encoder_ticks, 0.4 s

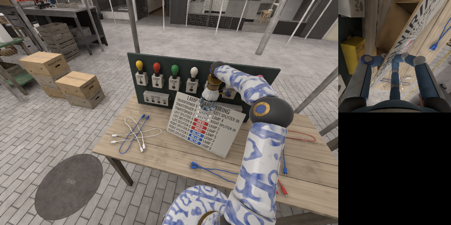R joints 13 48 44 65 -31 80 -138, 619 93 231, -2 1 -100, -96 26 2, 1, tips 0 -12 144, 5 5 141, -5 5 141. Torso joints 569. Base. Head 14 46. Camera 19 171 775, 68 17 -72, 25 -97 0
2202,2594,2554,2785,1695,2953,476,1,0,-12,144,5,5,141,-5,5,141,569,0,0,2048,2211,2569

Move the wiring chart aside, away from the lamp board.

2248,2459,2597,2909,1753,2956,511,17,0,11,130,-16,-9,123,18,-10,121,569,0,0,2048,2211,2569
